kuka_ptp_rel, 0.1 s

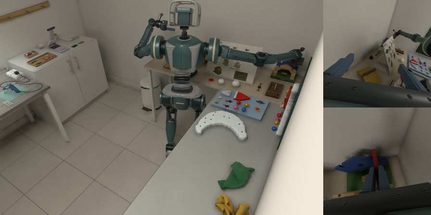R joints -24 80 33 36 -74 57 -48, 317 -849 133, 62 -23 -75, -34 -94 1, 9. L joints 46 43 -14 98 -58 79 -46, 470 166 353, 7 -98 -18, -100 -7 -1, 110. Torso joints 358. Base. Camera -1566 -278 1148, 74 23 -64, 24 -97 -6

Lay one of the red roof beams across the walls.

R: PTP_REL {A1 -0.32, A2 -0.17, A3 0.32, A4 0.39, A5 -0.22, A6 -0.14, A7 0.26}
R: GRIP(0.3)
